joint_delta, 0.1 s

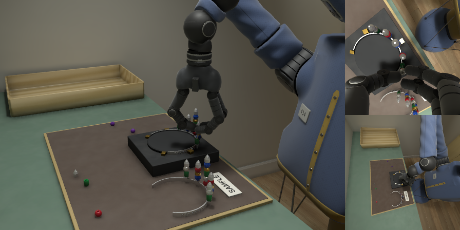R joints 137 20 -104 124 -65 38 43, 517 37 876, 0 0 -100, -90 43 0, 1, tips 0 -13 158, 15 14 160, -15 7 158. Torso joints 336. Base. Camera 767 856 1262, -20 -91 -37, -98 22 0

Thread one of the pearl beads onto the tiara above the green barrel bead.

R494499499504502493504499t500503498i500495498m500501500 B500500500
